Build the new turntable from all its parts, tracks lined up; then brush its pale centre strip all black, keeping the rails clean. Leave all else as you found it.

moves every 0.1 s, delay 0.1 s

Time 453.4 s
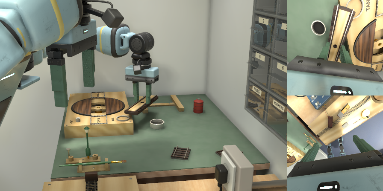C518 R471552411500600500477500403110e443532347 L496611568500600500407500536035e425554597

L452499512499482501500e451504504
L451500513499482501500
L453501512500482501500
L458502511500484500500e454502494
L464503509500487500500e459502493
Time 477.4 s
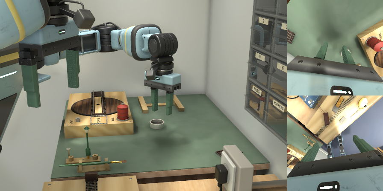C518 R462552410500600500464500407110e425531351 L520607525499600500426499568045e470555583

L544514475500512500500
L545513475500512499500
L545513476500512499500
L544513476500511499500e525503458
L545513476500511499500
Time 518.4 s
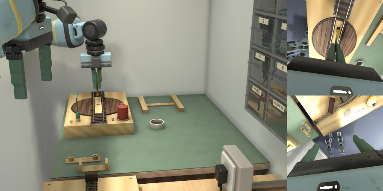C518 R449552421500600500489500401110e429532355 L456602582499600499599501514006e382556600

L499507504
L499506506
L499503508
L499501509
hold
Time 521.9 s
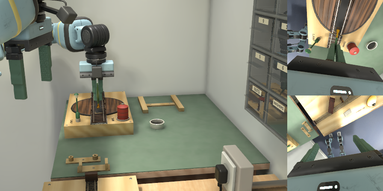C518 R449552421500600500489500401110e429532355 L462601546499600499599501515006e402551595

L500499500
hold
hold
L500497497502504500500
L500493493504507500500
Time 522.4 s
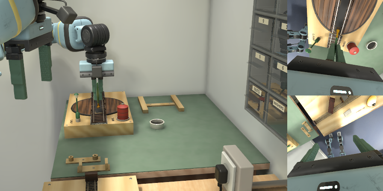C518 R449552421500600500489500401110e429532355 L462601546499600500599501514006e402551595

L501492487506511500500
L501494482507515501500
L501497480508517500500
L502501479509517499500e523491486
L502505478509516499500
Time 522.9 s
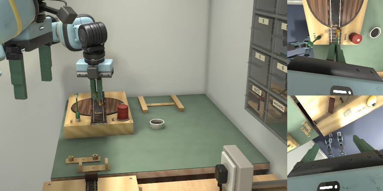C518 R449552421500600500489500401110e429531355 L462598538501599512599501489006e411549591

L502507477508516498500
L503509477508516498500
L503510476508517497500
L503511475508517497500
L503511475507516496500
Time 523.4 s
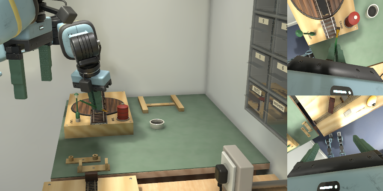C518 R449552421500600500489500401110e429532355 L464602525511596527591501459006e425546582

L504511476507516495500
L504511475507516495500
L504510475506516495500e520497477
L504510475506517495500e518499476
L503510474506517494500e518502476
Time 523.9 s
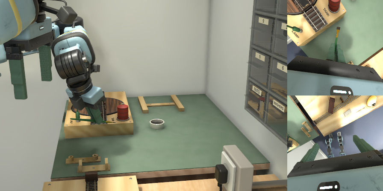C518 R449552421500600500489500401110e429532355 L466608512528590533575501433006e437546570

L503511474505516494500e517503475
L504510474505516493500
L504510474505517493500
L504509473504517493500
L504510473503516492500
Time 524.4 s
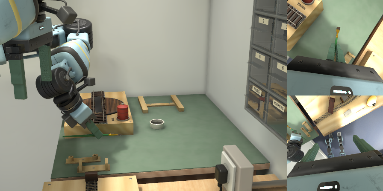C518 R449552421500600500489500401110e429532355 L468614496550581529547502412006e448548554

L504511472503516492500
L504511473503516492500
L503510474503515493500
L502509477502513494500
L502507483501510495500
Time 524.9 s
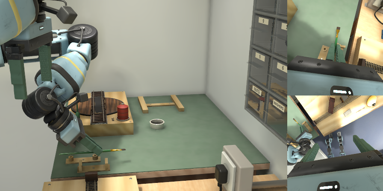C518 R449552421500600500489500401110e429532355 L470620482567572516521502402006e453552542

L501505491500506497500
L500503495500503499500
L500502497500502499500
hold
hold
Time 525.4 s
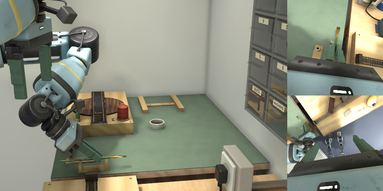C518 R449552421500600500489500401110e429532355 L471622479571570512514502401006e454553540

L500500500
hold
hold
L500504501
L500508501499500501500
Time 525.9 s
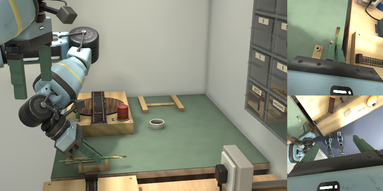C518 R449552421500600500489500401110e429532355 L471622479571570511514502401006e454553540

L500509501
L500507501
L500504500
L500502500500500500512
hold
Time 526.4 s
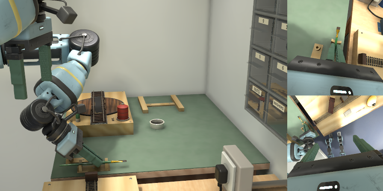C518 R449552421500600500489500401110e429532355 L471625479570570511514501401008e454555541

hold
hold
hold
hold
L500495500
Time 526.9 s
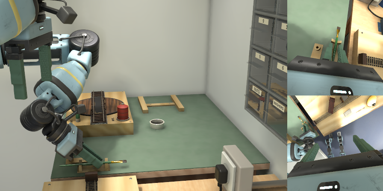C518 R449552421500600500489500401110e429532355 L471625479570570511514501401018e454555541

L500488500500500500507e500488501
L498481500
L495474499500500500518
L494465499
L493461499500500500504
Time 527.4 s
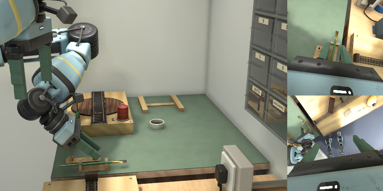C518 R449552421500600500489500401110e429532355 L469616479570570511514501401036e453550541

L494468499
L496479500
L498490500
hold
hold
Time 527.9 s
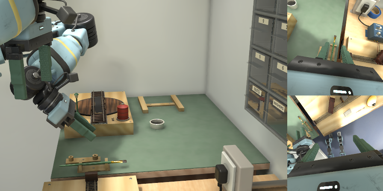C518 R449552421500600500489500401110e429532355 L467603479570570511514501401040e452541543

hold
hold
hold
hold
hold
